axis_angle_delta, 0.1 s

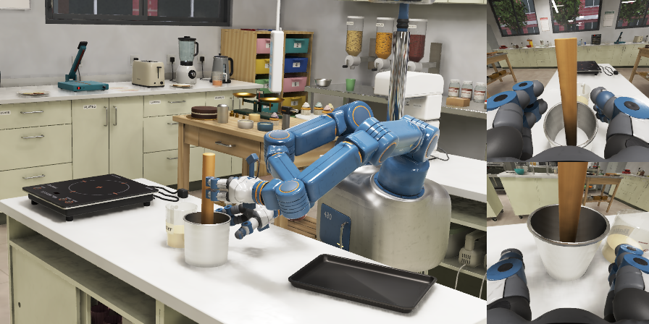R 625 214 88, 95 2 -31, 2 -100 0, 115, tips 0 -72 116, 15 70 117, -15 70 117. L 670 265 215, 43 -90 -4, -90 -43 0, 59, tips 0 41 116, 15 -40 117, -15 -40 117. Camera 1317 1858 650, -39 -89 -21, -92 39 4

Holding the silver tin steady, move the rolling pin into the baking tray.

right position: 1.7 0.0 -0.8; thumb: 0.0 0.0 0.0; index: 0.0 0.0 0.0; middle: 0.0 0.0 0.0
left position: 0.9 -2.0 -0.2; gripper: 4.9; thumb: 0.0 -0.6 -0.1; index: 0.0 0.5 -0.1; middle: 0.0 0.5 -0.1
